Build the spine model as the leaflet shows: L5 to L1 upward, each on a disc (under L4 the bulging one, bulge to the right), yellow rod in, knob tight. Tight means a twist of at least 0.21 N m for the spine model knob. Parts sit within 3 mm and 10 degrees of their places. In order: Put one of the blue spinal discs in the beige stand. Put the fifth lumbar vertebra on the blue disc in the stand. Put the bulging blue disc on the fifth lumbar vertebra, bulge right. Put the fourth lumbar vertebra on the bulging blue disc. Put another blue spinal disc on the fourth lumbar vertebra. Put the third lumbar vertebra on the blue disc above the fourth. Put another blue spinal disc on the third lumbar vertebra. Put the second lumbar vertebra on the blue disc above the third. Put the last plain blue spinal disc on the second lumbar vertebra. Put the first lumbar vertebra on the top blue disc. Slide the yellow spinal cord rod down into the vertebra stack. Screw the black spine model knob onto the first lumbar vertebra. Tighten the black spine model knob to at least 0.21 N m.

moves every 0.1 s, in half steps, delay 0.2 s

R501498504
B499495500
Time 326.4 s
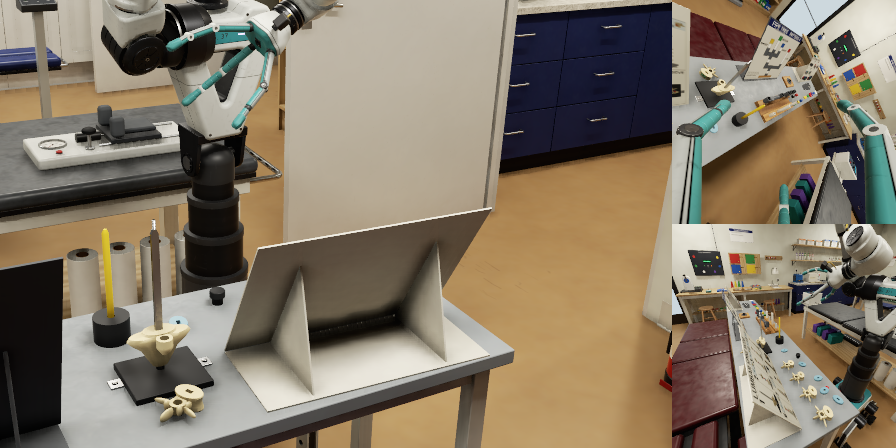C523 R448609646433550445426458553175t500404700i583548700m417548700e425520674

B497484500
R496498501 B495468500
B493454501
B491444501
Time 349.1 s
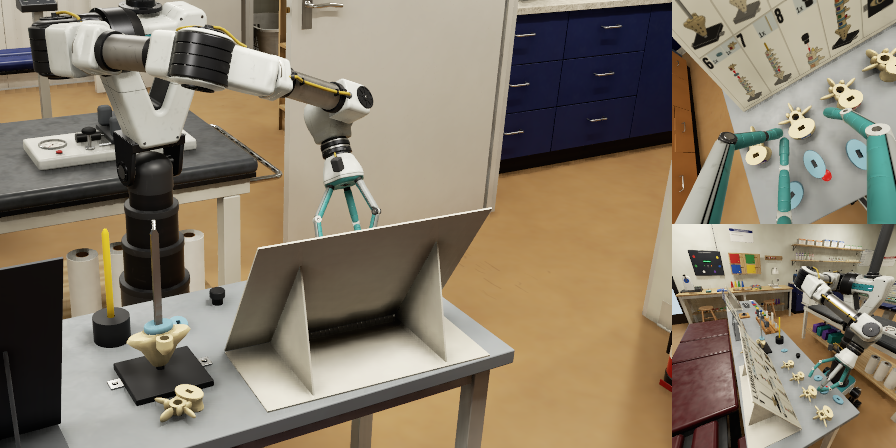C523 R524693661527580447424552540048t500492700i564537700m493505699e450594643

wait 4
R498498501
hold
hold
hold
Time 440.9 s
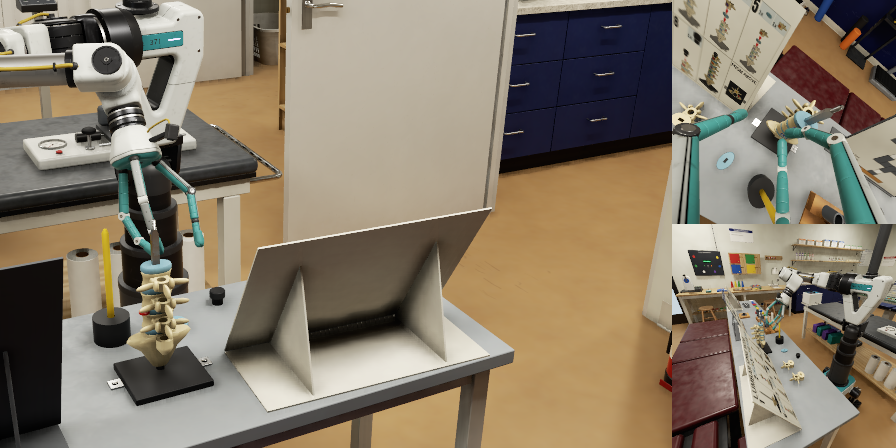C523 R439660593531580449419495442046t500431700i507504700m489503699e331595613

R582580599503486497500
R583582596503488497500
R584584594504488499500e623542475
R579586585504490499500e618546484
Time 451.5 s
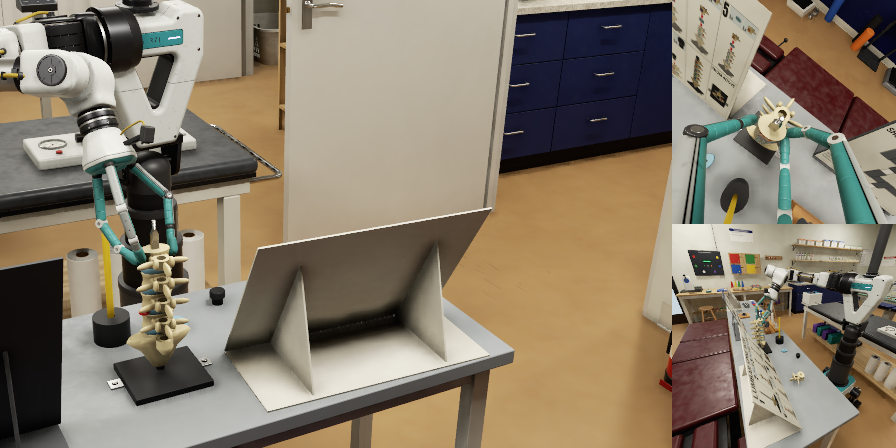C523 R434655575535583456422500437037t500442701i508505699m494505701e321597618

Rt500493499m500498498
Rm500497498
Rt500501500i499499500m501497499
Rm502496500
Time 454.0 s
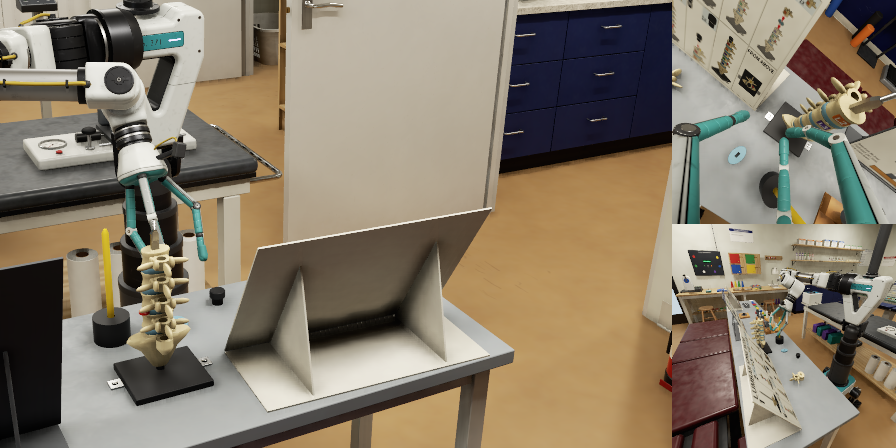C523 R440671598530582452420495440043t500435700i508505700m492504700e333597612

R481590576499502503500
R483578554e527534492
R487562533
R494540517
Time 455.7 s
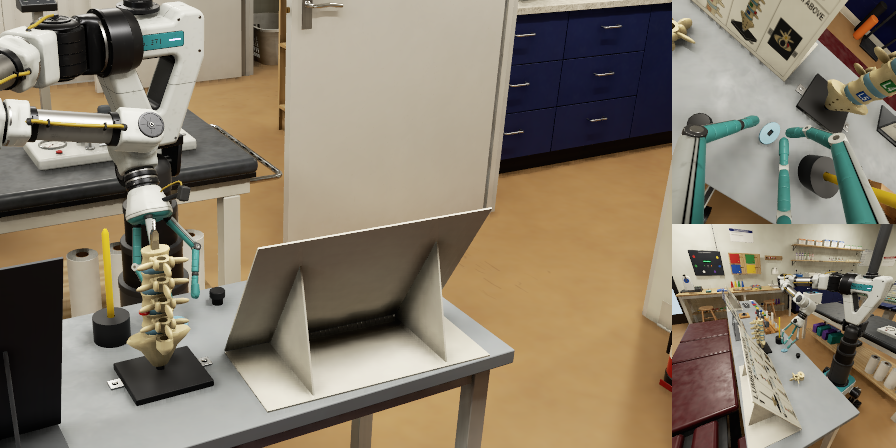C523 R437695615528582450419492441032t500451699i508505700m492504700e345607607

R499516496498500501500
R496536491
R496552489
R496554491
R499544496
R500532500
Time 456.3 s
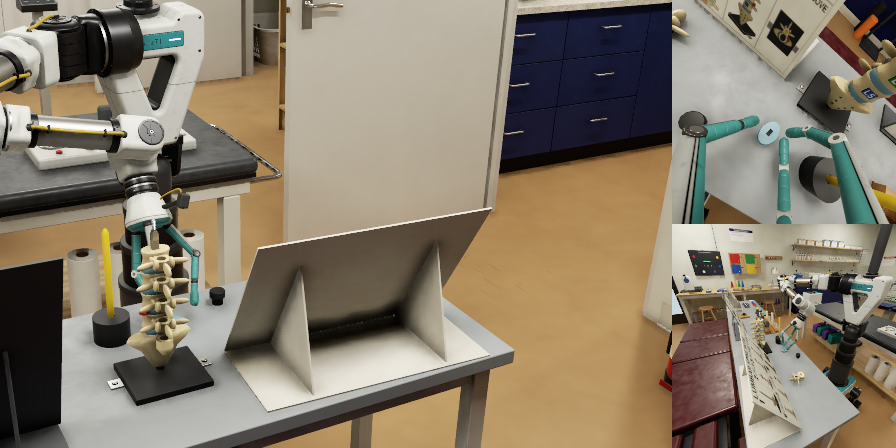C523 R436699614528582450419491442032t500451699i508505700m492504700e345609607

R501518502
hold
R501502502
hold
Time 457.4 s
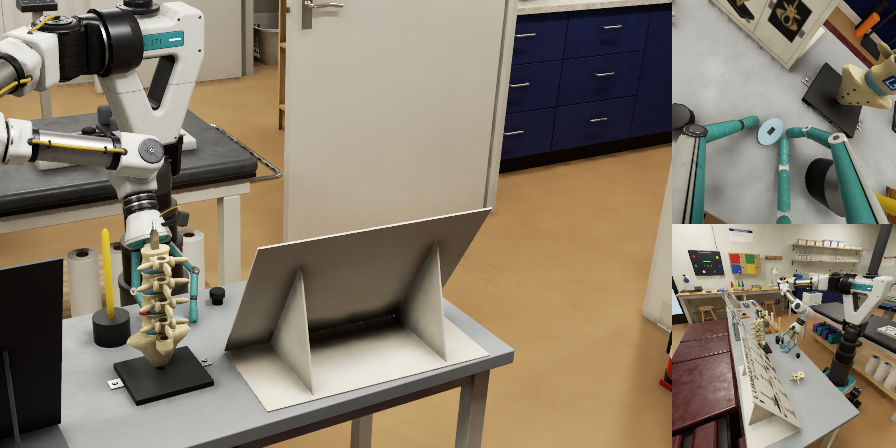C523 R436706613528582450419491441032t500451699i508505700m492504700e345613607

Rt500509500i499500500
Rt500509500m501498499
Rm502495498
Rt500506499i499499499m502493497
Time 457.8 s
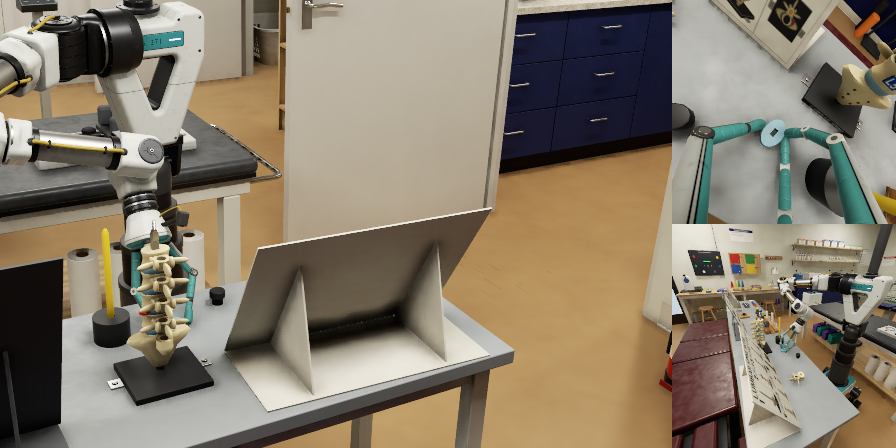C523 R436706613528582450419491441023t500463700i506504700m494506700e345613607

Ri498498499m503490497
Ri498497499m504489497
Ri498497499m505488497
hold
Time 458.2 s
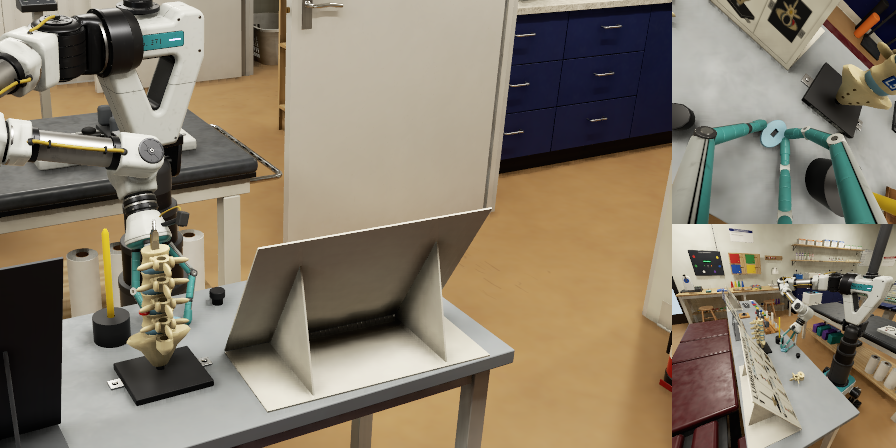C523 R436706613528582450419491441022t500464700i506504699m493505700e345613607

hold
R501488504
R501476504500502500500
R504458500500508500500
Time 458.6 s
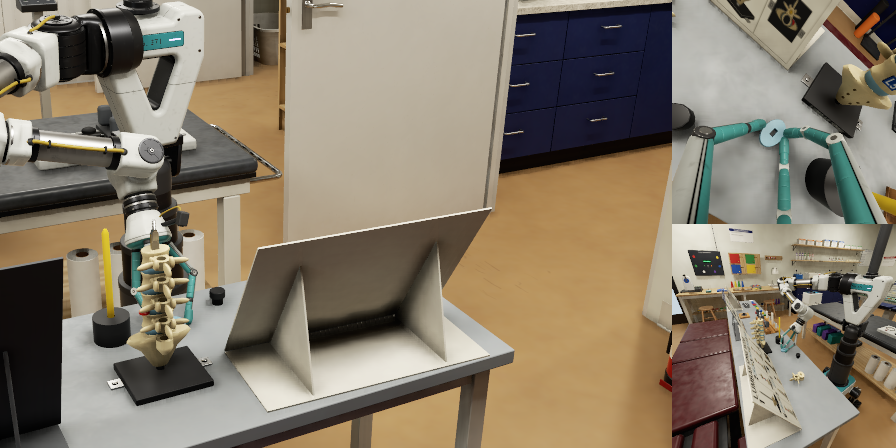C523 R436706613528582450419491441021t500462700i506502699m494504700e345613607

R510440492500516500500
R522422479500528500500e537466490
R535408463498542501500
R546396448498556501500
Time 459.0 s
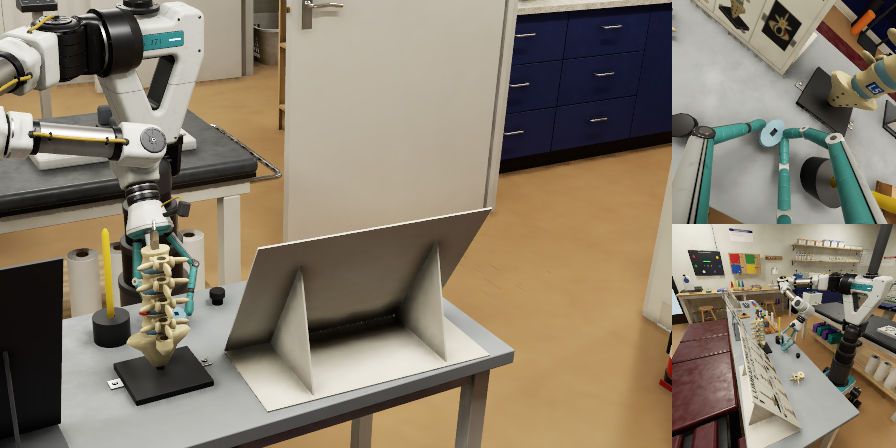C523 R436700612525582449417492445021t500462700i505502699m494504700e346611607

R552390441499568503500
R544384448500574500500
R532382462500578500500e593452491
R512376482500580500500e585428499
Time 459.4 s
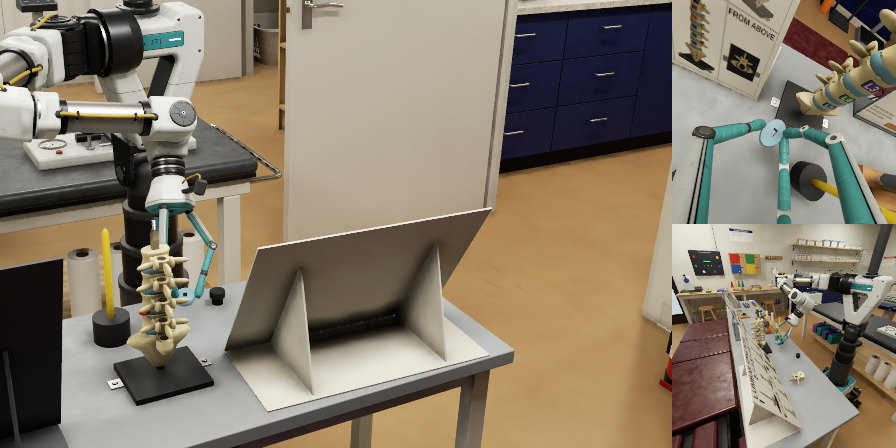C523 R443682602506582443403491477021t500462700i505502699m494504700e362603603

R495372498498582501500e576396507
R483368505499582503500
R476364505498582501500e547364527
R474364495499580503500e531358535
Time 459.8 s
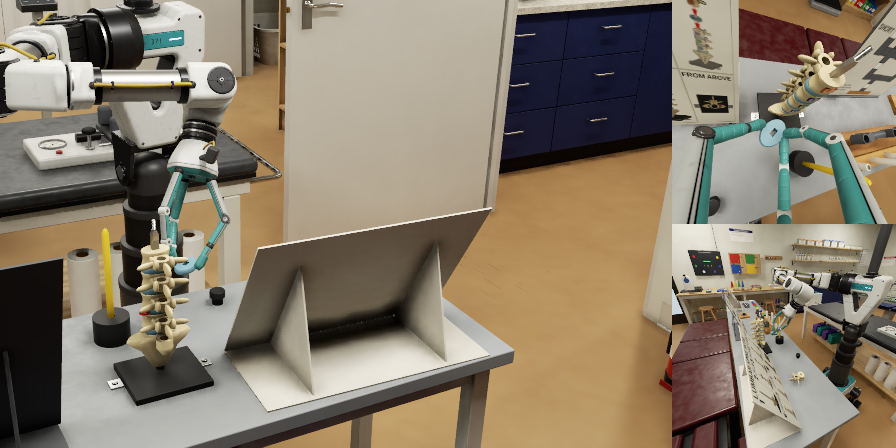C523 R442666600484582445402491515021t500462700i505502699m494504700e373595603

R477364481498574501500e522352545
R482370466500564500500e509374546
R485386452500552500500e504396543
R489420444500536500500e501422536
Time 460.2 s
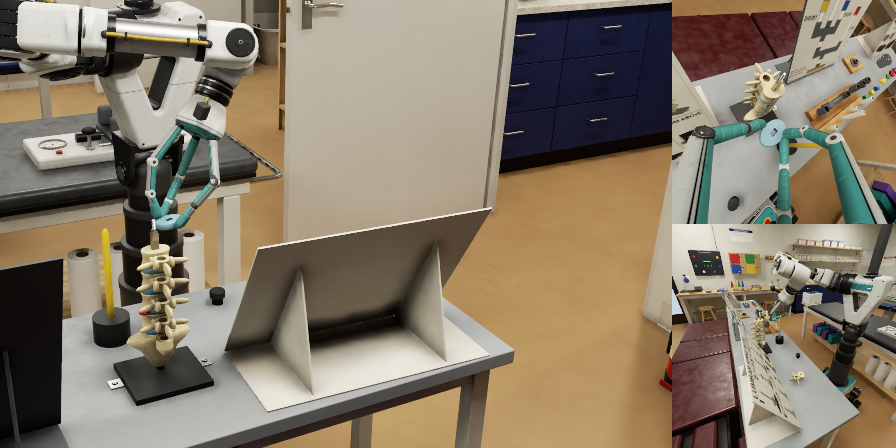C523 R437642599461582458419491557021t500462700i505502699m494504700e380568610

R493450445e500444528
R496476463e500468517
R499488481498502501500
hold
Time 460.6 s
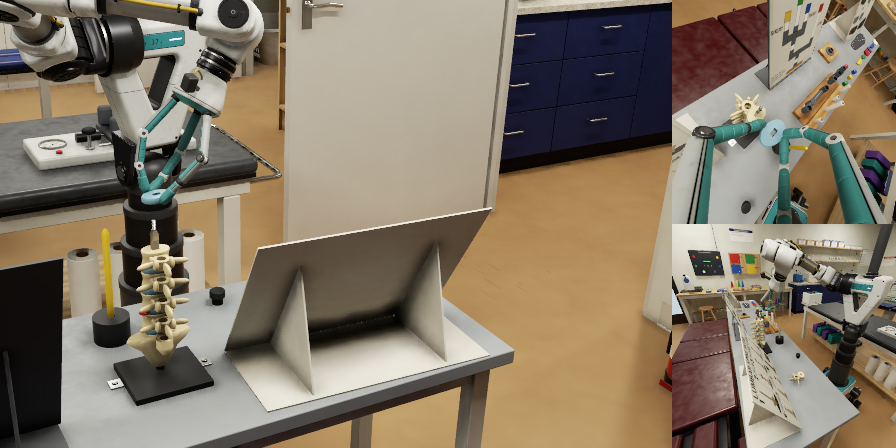C523 R435633591455582465429491569021t500462700i505502699m494504700e380559614

R500496500
hold
hold
R502498484496502501500
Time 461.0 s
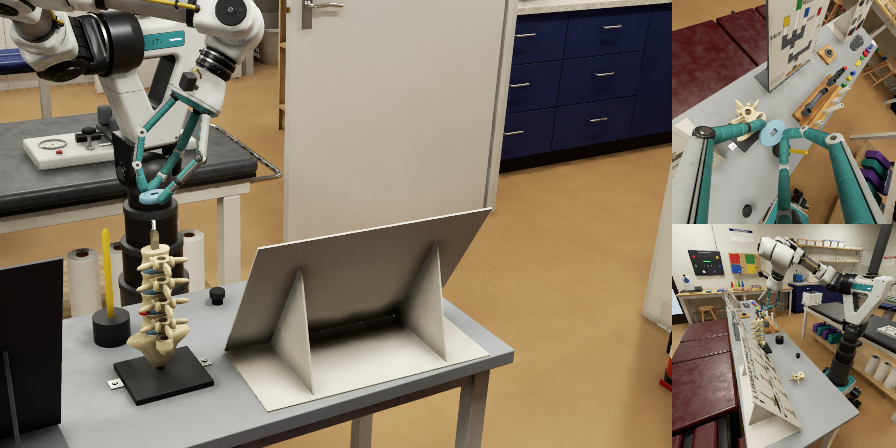C523 R435632589455582465429491570021t500462700i505502699m494504700e380557616

R505500468494502502500
R507504457493502503500
R507506458493502503500
R505508470
R503510481
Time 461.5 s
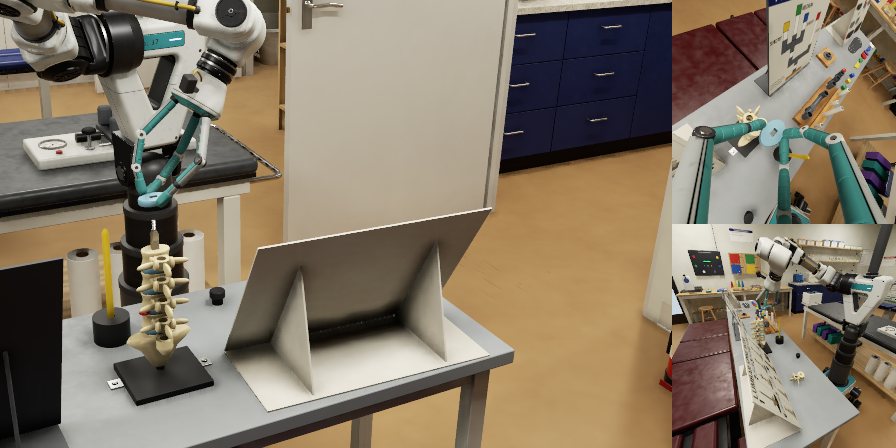C523 R435632584453580463430492571021t500462700i505502699m494504700e382557615

R503512490496500501500
R501512497
R500512500
R501512504
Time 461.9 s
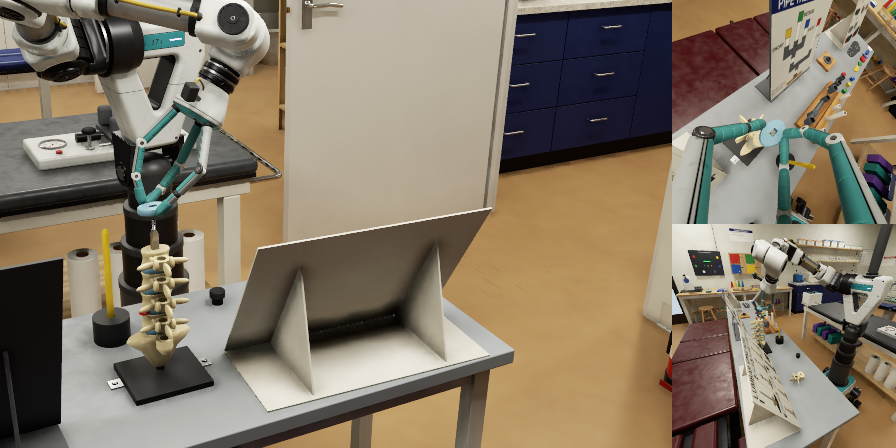C523 R436634581452579462430492571021t500462700i505502699m494504700e383558615

R500512504
R500512504
R501516504
R501520502
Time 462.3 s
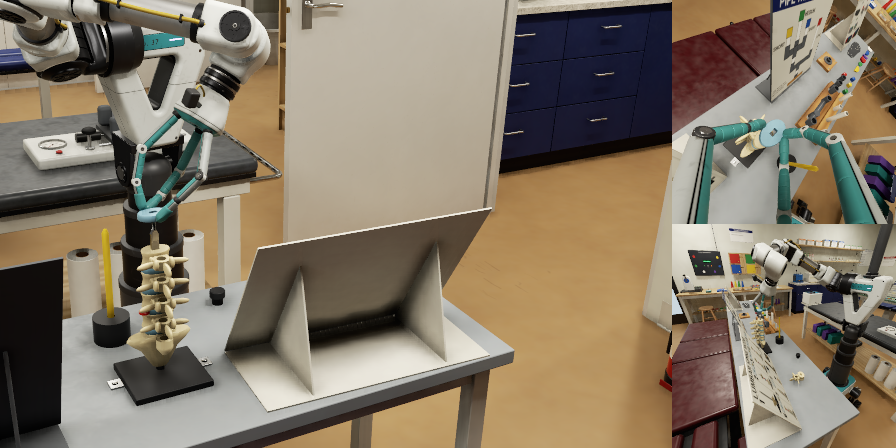C523 R436636580452579461430493571021t500462700i505502699m494504700e384559614

R501524502
R499526503
R500526504
R500526504
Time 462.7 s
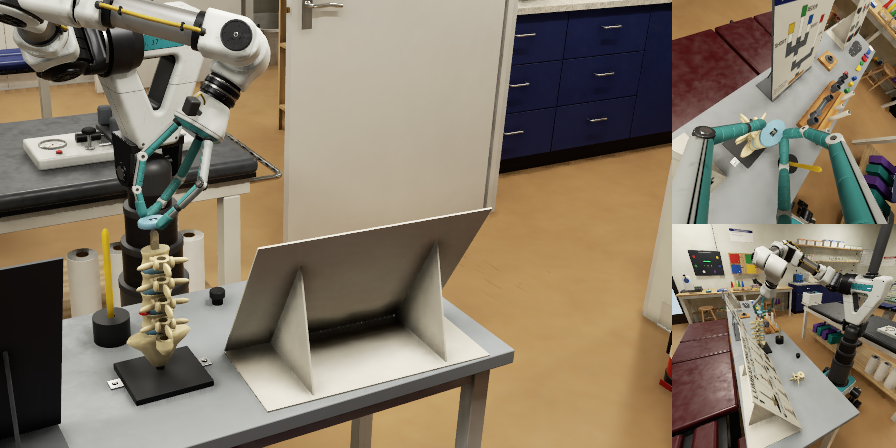C523 R436639580452579461430493571021t500462700i505502699m494504700e384561614

R501526504
R501526502i501502501m501499500
R501526502i501504501
R500524504i501505502m502498499
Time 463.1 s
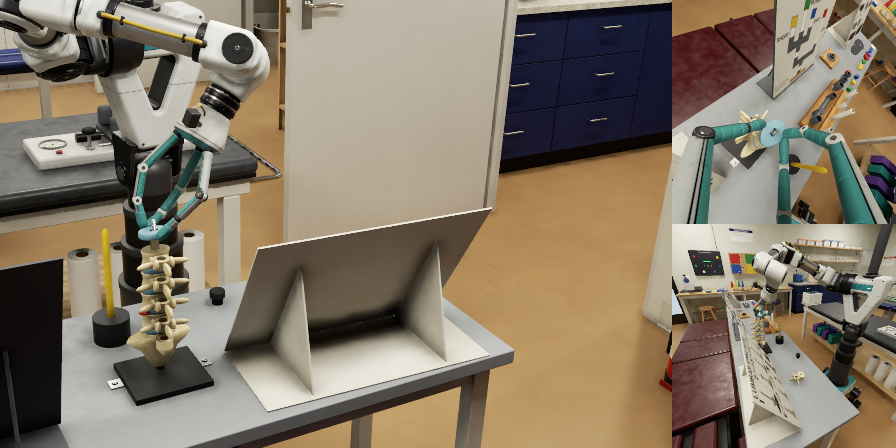C523 R436644580452579461430493571021t500462700i505501699m494504700e385563613

R500518504i500502501m503495498
Ri500499500m503493497
Rm503491497
hold
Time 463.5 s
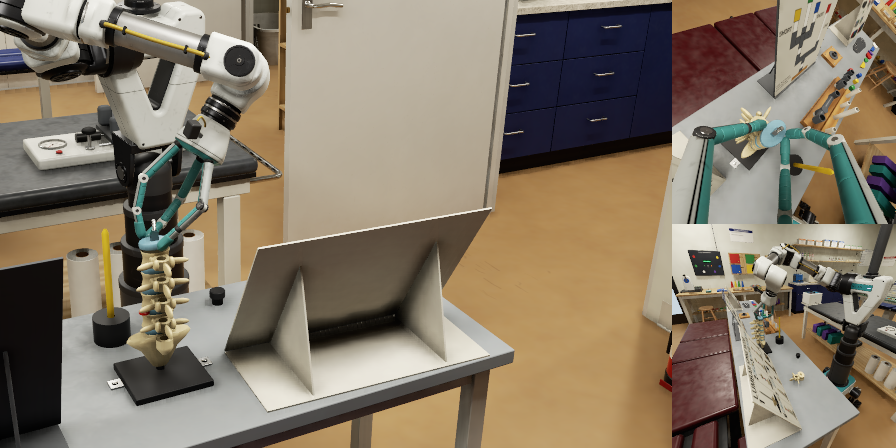C523 R436648580452579461430493571023t500463700i506506701m494505700e386565612

hold
Rt500488501i502500499m500501500
Ri505500499
Rt500488501i504500499
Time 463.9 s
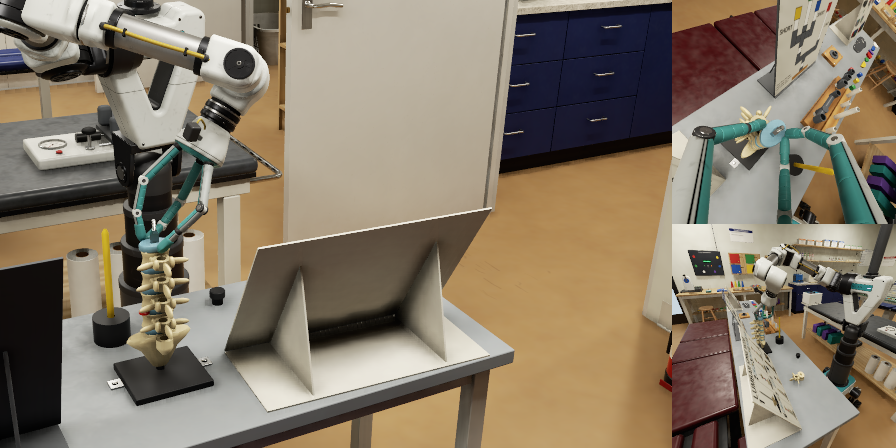C523 R436649580452579461430493571022t500463700i506505700m494505699e385565612

Rt500491499i501500500
Ri498500500m499500500
Rt500497499m499499500
Ri498500500
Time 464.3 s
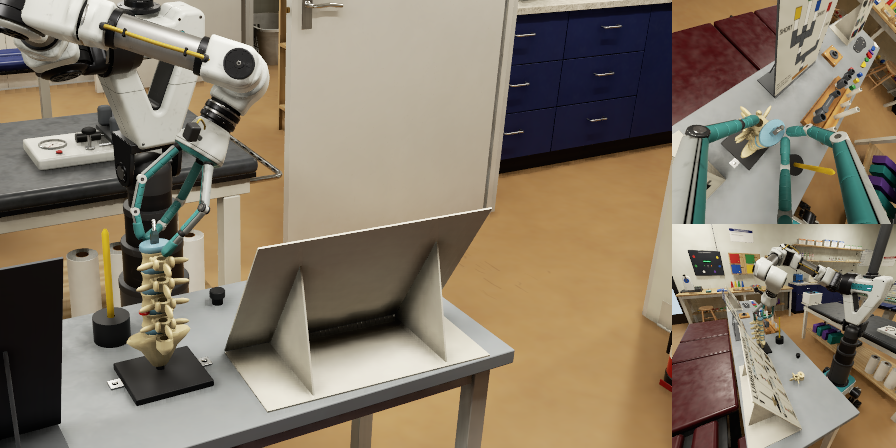C523 R436649580452579461430493571034t500449701i510504699m494505699e385565612

Rt500501500m499499500
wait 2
R497492508
R496486512499500498500
R508480525496502495500
R526478539492502490500
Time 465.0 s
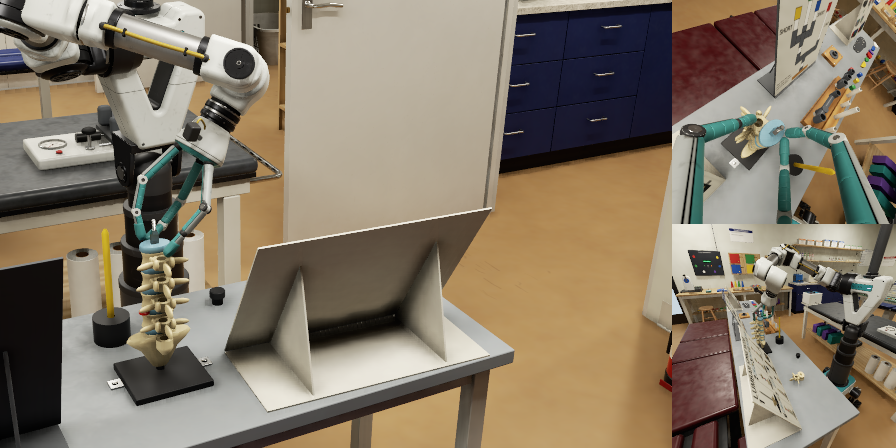C523 R436649580452579461430493571035t500446700i508504699m493505699e385565612

R546488563485504484500e524482512
R560502582478504476500
R562522592473504470500
R558536593473504463500
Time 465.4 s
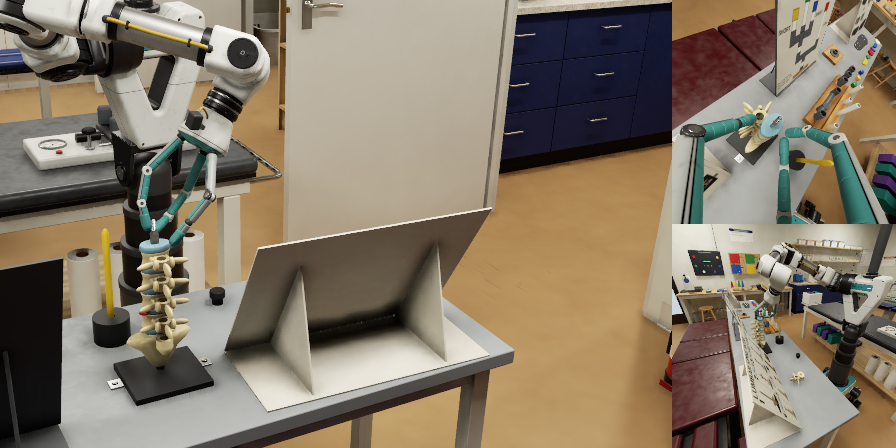C523 R439646585455579459431498572035t500446700i508504699m493504699e386563613

R552548587476506460500
R547552580479506457500
R543554576482506455500
R539552573486506454500
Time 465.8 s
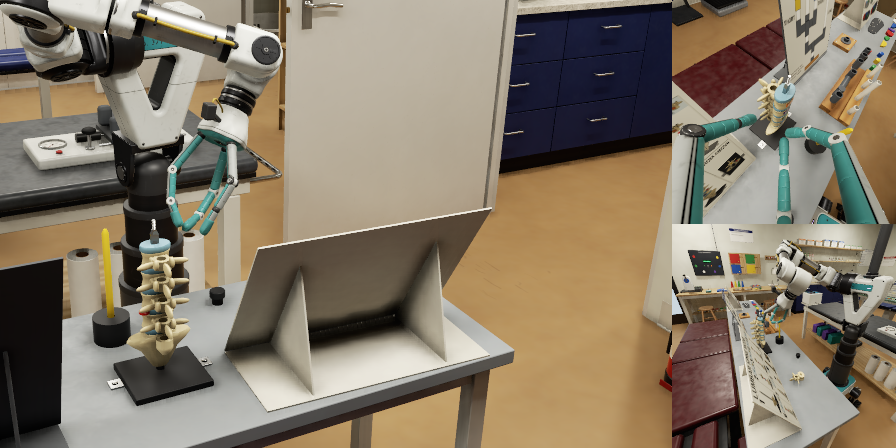C523 R449651598468579448434521572035t500446700i508504699m493504699e392562615

R538552569490506452500e516518496
R538552564494506451500e513520495
R538554564495506450500
R538556563500506451500
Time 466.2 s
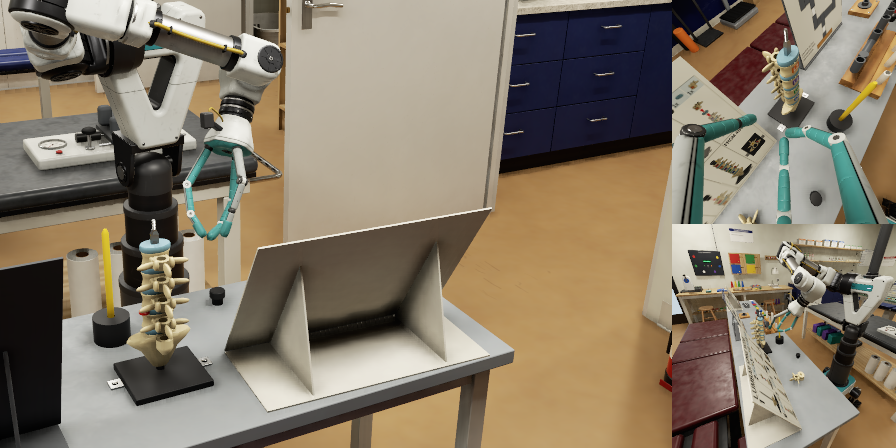C523 R457660609486580441444542571035t500446700i508504699m493504699e395564615

R539556562504506451500
R539558562509506451500
R542560563513506452500
R545564564516508453500e513556484
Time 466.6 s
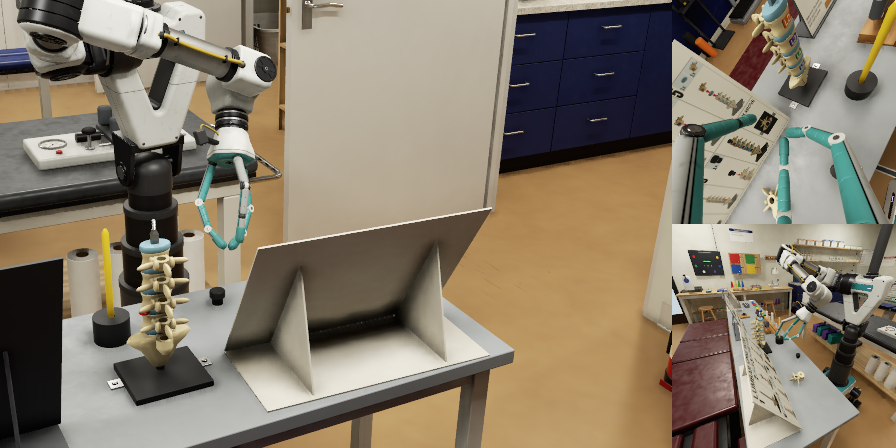C523 R464669618505580440460556572035t500446700i508504699m493504699e398568613

R550570566519508456500
R555574569522506457500
R556578566522506463500
R555578558520504469500
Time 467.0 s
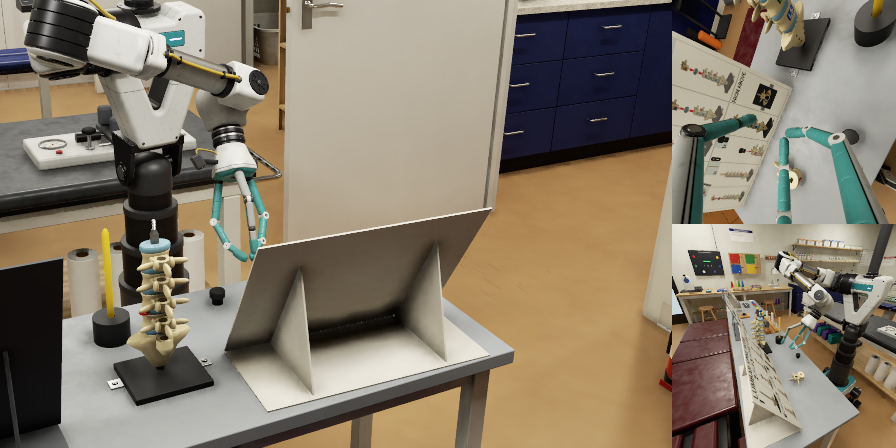C523 R473680629525581447480558579035t500446700i508504699m493504699e403580611

R549568543515502479500e527568498
R539554528e527548504
R526534516504500494500
hold
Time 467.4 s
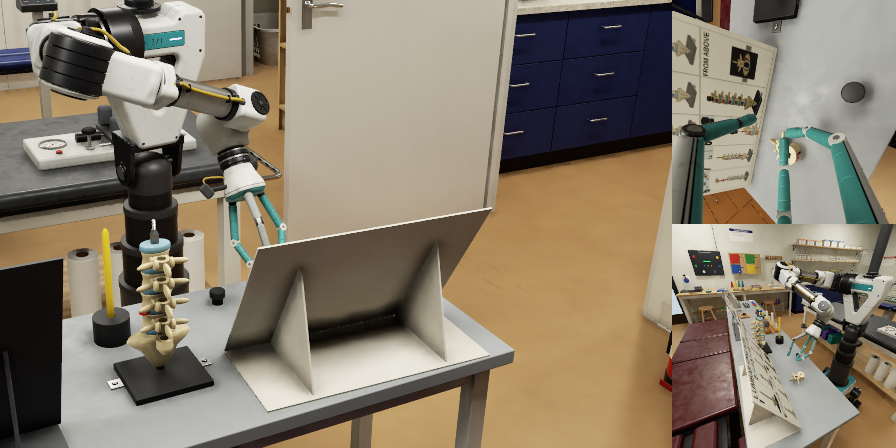C523 R482691637536581454490553585035t500446700i508504699m493504699e406589610

hold
hold
hold
hold
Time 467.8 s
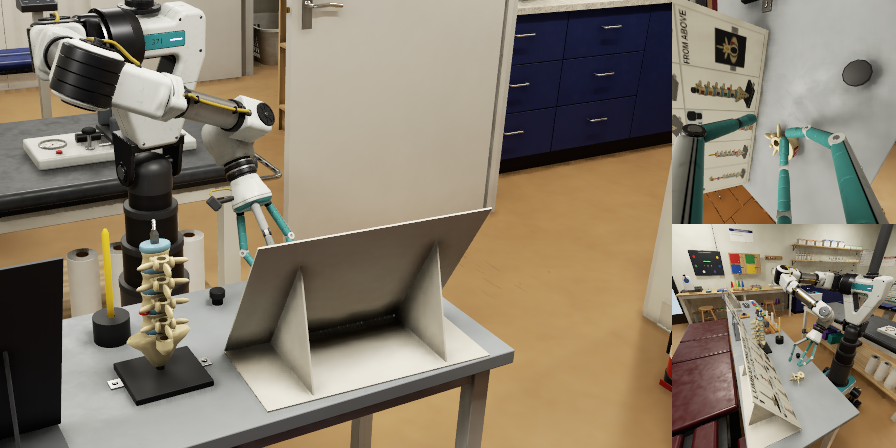C523 R485696639538581455492551586035t500446700i508504699m493504699e409593611

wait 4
R500498500t500512499m496502499
Rt500507501m491505502
Rt500506501m490506503
Rt500504502m490506503
Rt500507500m491505501
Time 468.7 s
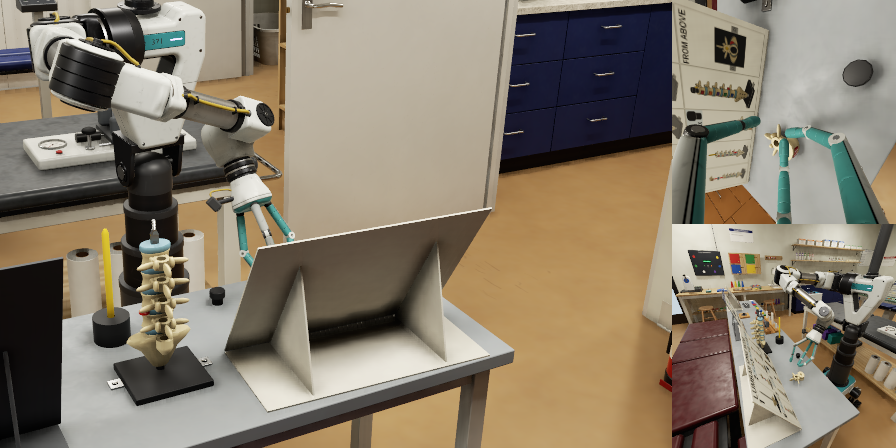C523 R485696639538581455492551586032t500455700i508504699m489506699e409593611

R500498504t500507500m492504500
Rt500508500m492504500
Rm492505500
Rt500506500m492505500
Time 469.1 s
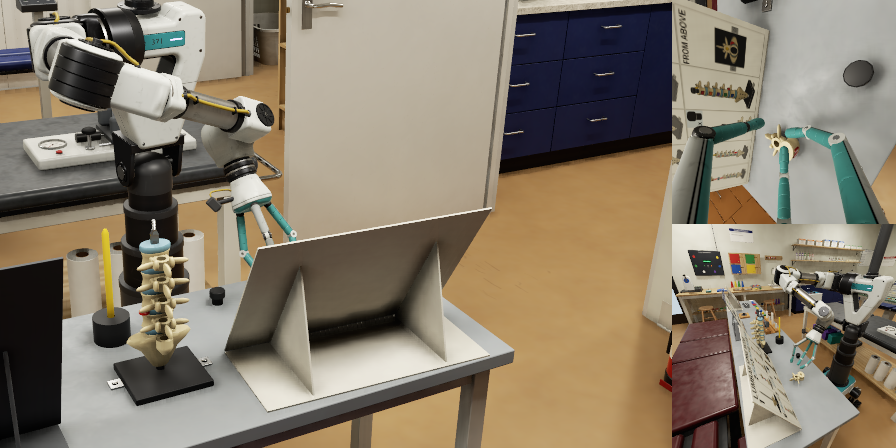C523 R485696639538581455492551586037t500460701i508504699m477513702e409593611

Rt500507500m492505500
Rt500507500m492505500
Rt500507500m492505500
Rt500507500m492504500
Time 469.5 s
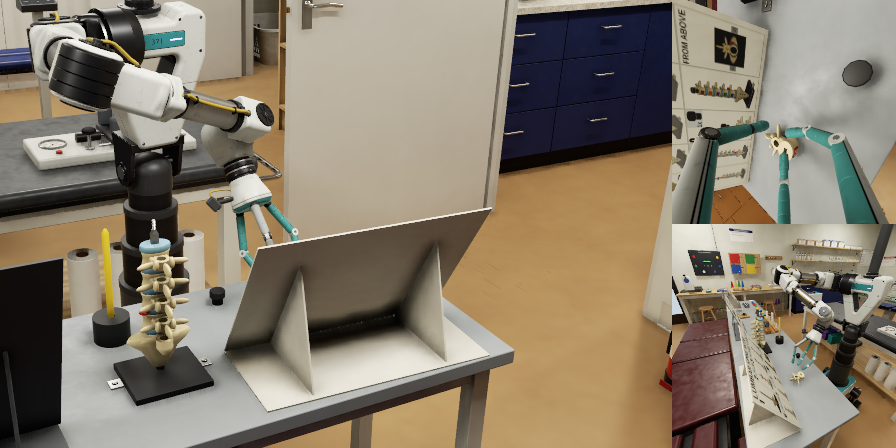C523 R485696639539581455492551586039t500469701i508504699m468519702e409593611

R501498502t500507500m493504499
R503502501t500509499m491505498
R520514501t500509499m491505498
R535530501t500509499m491505498
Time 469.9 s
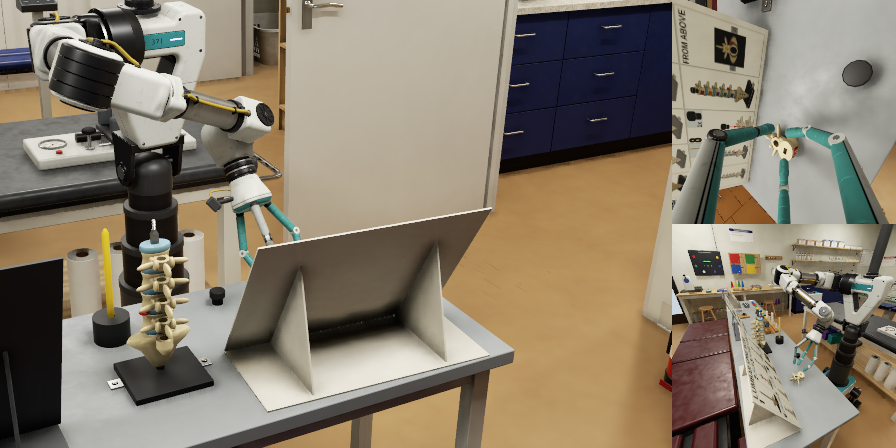C523 R485696639538581455492551586040t500478701i508504699m458524702e409593611

R540542504499500503500t500507499m493504499
R534544504
R520538503
R510528503
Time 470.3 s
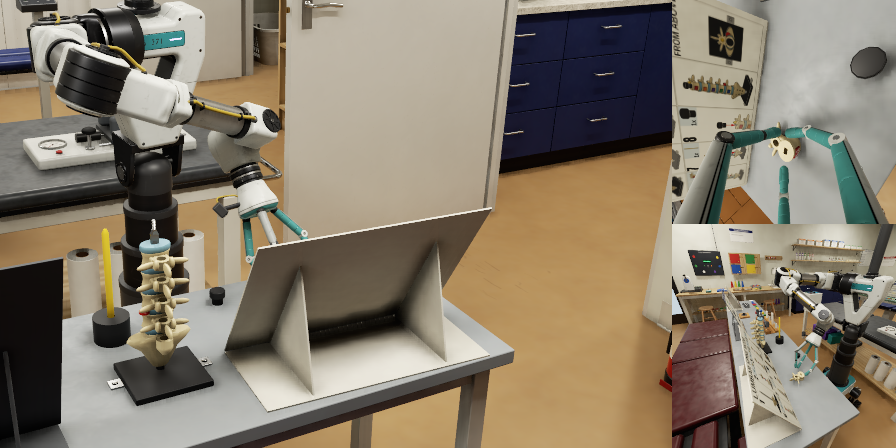C523 R489701639538581455491551586041t500490700i508504699m447531700e414597612

Re505508502
hold
hold
R501500502
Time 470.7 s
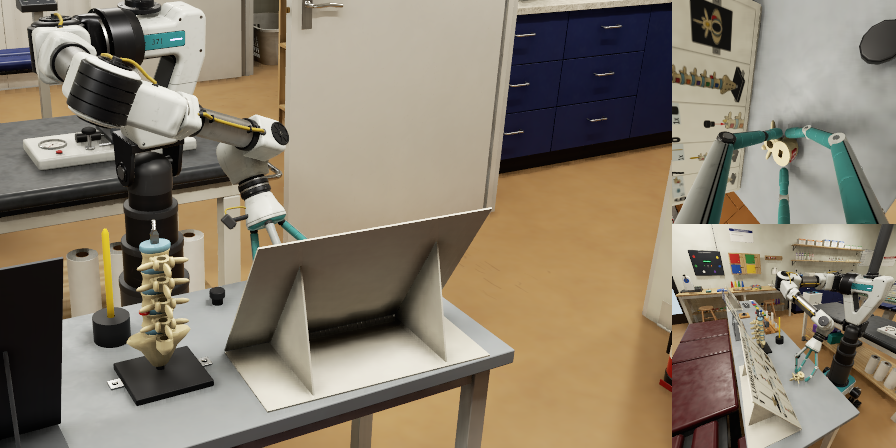C523 R491705639537581455491551585041t500491699i508504699m446531699e415600613

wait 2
R501498502
Rt500503500i498499500m512493500
Rm513492500
Rm513492500
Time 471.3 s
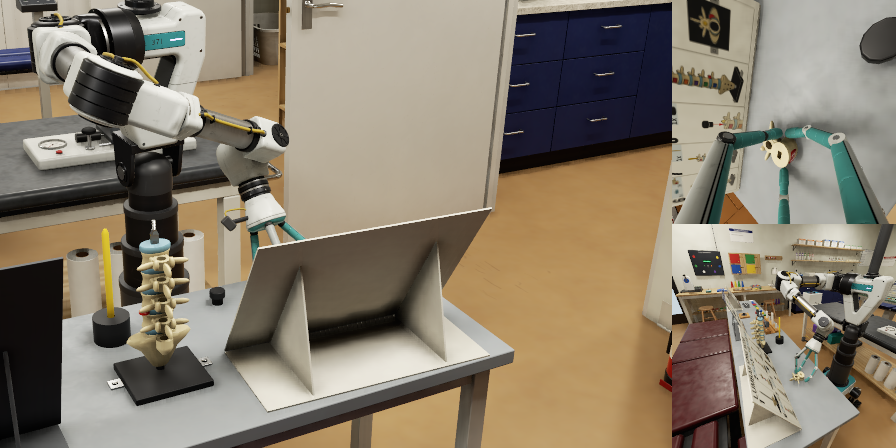C523 R491705639538581455491551585041t500491699i508504699m446531699e416600613

Rm511494500
Rm512494499
Ri498499500m512494499
Rt500502500i496499500
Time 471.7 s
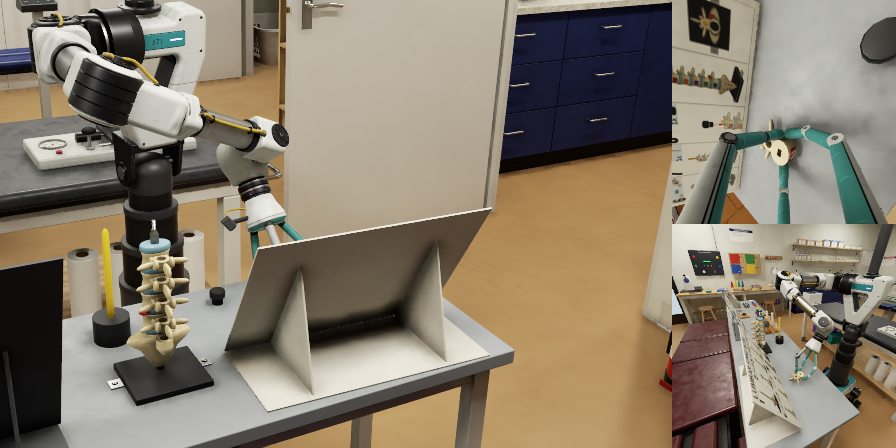C523 R491705639538581455491551585029t500493700i507503700m458524700e416600613

Rt500503499i495500499
Rt500505499i493501499
Rt500506498i492502498
hold
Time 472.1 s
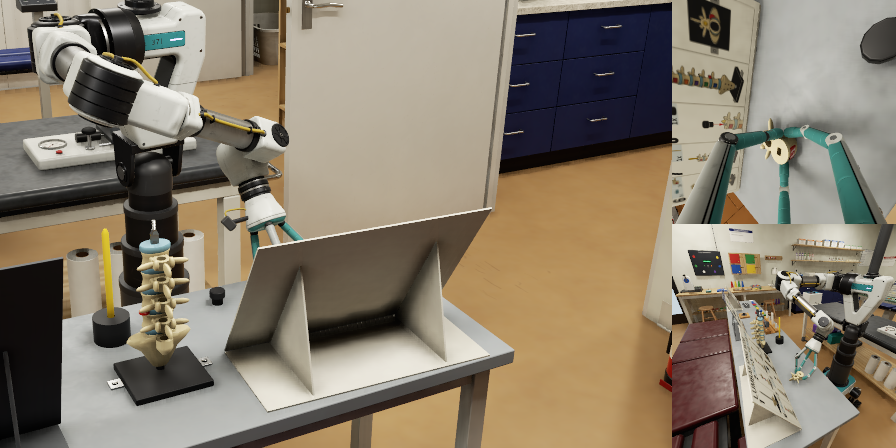C523 R491705639538581455491551585028t500492700i507502700m460523700e415600613

hold
R499488503
R499476503
R497458499
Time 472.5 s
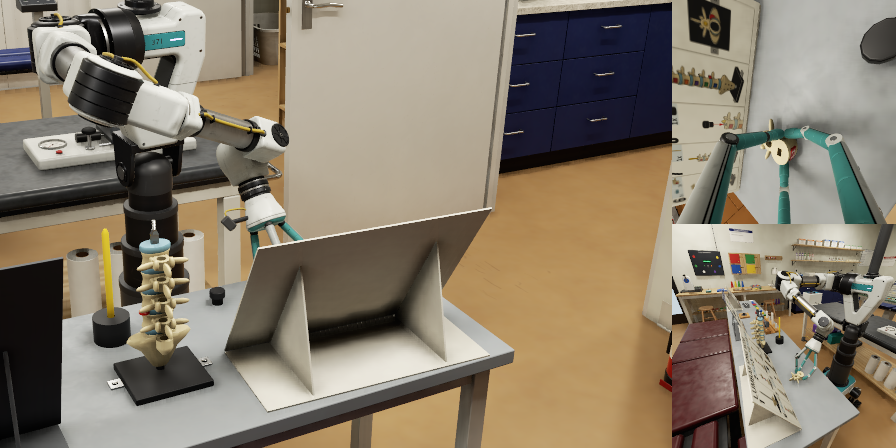C523 R491705639538581455491551585027t500494700i506503700m460524700e415600613

R491442493500502500500
R477424479e451446485
R462410463e425432478
R445404448e397428474
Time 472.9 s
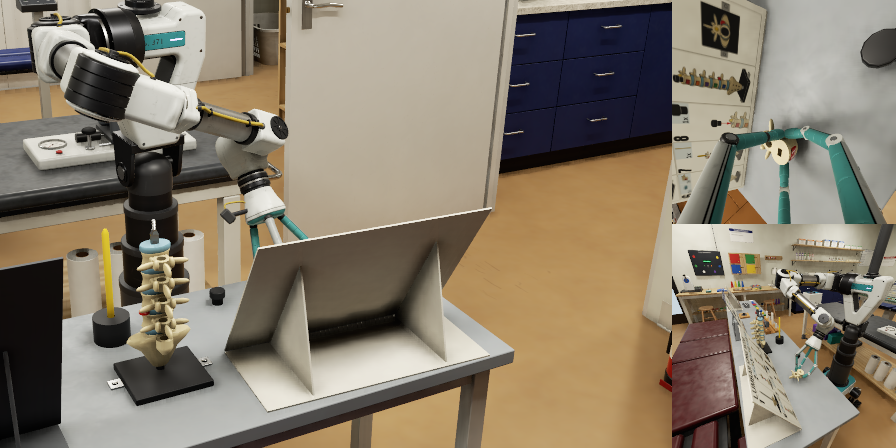C523 R491701638538581455491551585027t500494700i506504700m459524700e414597612

R435404438500502500500e380430474
R427406430e365440478
R426408426500502500500e357446485
R425408424e349452493
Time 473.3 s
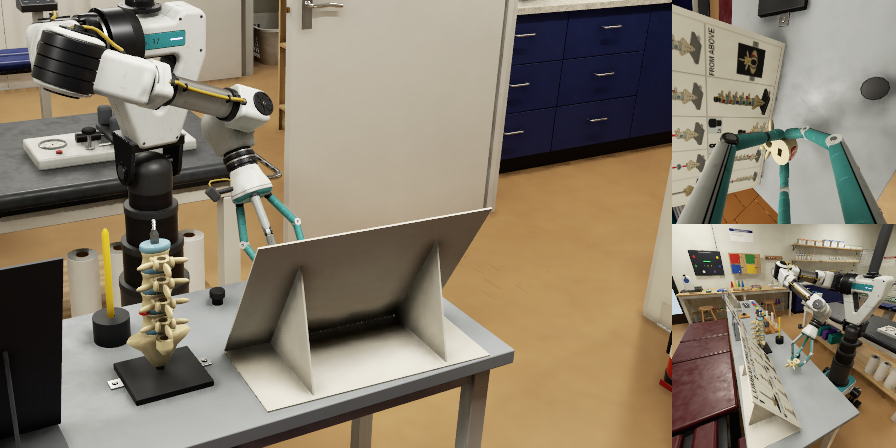C523 R484687631537581455492551585027t500494700i506504700m460524700e400586609

R428406425500504500500e350456501
R430402426e354462510
R434398429
R436396431498502501500
